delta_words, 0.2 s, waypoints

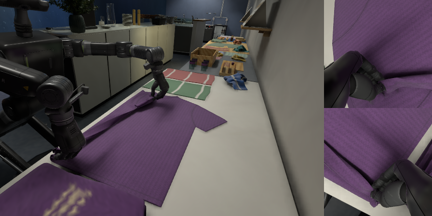R -294 413 459, -58 79 21, 74 61 -28, 0, tips 15 38 125, 22 51 126, 4 50 125, -12 47 122, -28 49 109. L -18 402 873, -39 91 15, -85 -42 32, 0, tips 14 -36 125, 22 -48 125, 4 -47 125, -12 -47 122, -28 -49 109. Base. Camera 1249, 3 47 88, 100 -5 0

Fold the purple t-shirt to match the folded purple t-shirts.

R right 8 down 4 near 3 tipaway 0t504537481i496479490m501490495r500500500 L right 7 down 10 near 4t505464482i496520490m502510494r500500500l500500500 B499500500
